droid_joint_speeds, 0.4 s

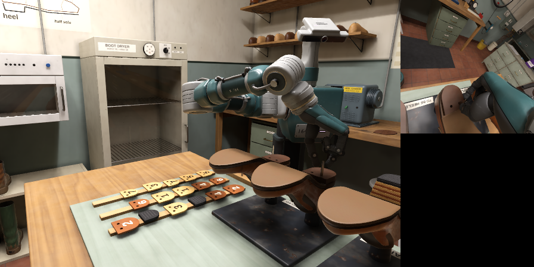R joints 101 53 -85 94 121 -74 -40, 524 -125 1010, 1 0 -100, 15 99 1, 4, tips 15 33 124, 16 59 125, 6 44 71, -10 41 63, -21 39 57. Torso joints 585. Base. Camera 1098 -396 1208, -97 -3 -23, -3 100 1

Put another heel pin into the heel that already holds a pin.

[0.04, -0.02, 0.03, -0.03, 0.02, -0.05, 0.03, 0.94, 0.000, -0.002, 0.000, 0.000, 0.000, 0.000, 0.000, 0.000, 0.004, 0.000, -0.003, 0.003, 0.000, 0.000, 0.005, 0.000, 0.000, 0.000, 0.000]
